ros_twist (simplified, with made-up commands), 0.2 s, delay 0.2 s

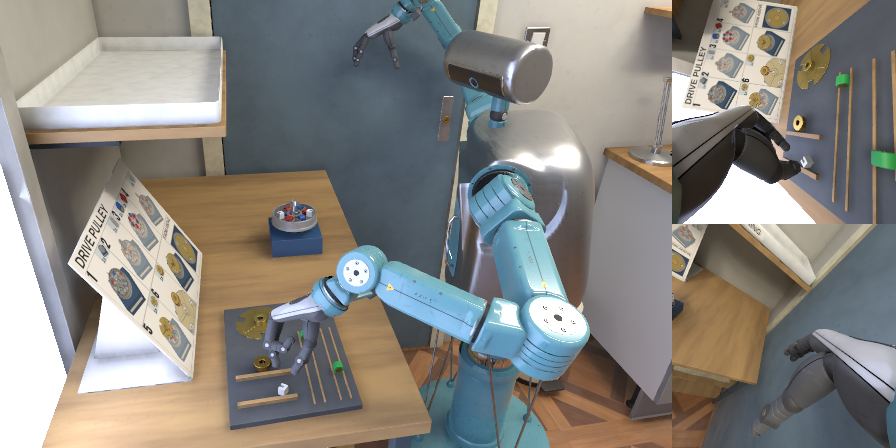R 417 -365 383, 0 0 -100, 100 0 0, 96, tips 15 -12 123, 21 106 124, 4 106 125. L 420 536 67, 9 39 -92, -98 22 0, 10, tips 15 -29 124, 15 -65 125, 6 -44 74. Base. Camera 215 1153 694, 17 -86 -48, -98 -21 2

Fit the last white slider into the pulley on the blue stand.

right_twist: {linear: {x: 0.000, y: 0.000, z: 0.000}, angular: {x: 0.00, y: 0.00, z: 0.00}}
right_gripper: {position: 0.096}
right_thumb: {thumb_x: 0.000, thumb_y: 0.000, thumb_z: 0.000}
right_index: {index_x: 0.000, index_y: 0.000, index_z: 0.000}
right_middle: {middle_x: 0.000, middle_y: 0.000, middle_z: 0.000}
left_twist: {linear: {x: 0.000, y: 0.000, z: 0.000}, angular: {x: 0.00, y: 0.00, z: 0.00}}
left_gripper: {position: 0.010}
left_thumb: {thumb_x: 0.000, thumb_y: 0.000, thumb_z: 0.000}
left_index: {index_x: 0.000, index_y: 0.000, index_z: 0.000}
left_middle: {middle_x: 0.000, middle_y: 0.000, middle_z: 0.000}
cmd_vel: {linear: {x: 0.000, y: 0.000}, angular: {z: 0.00}}
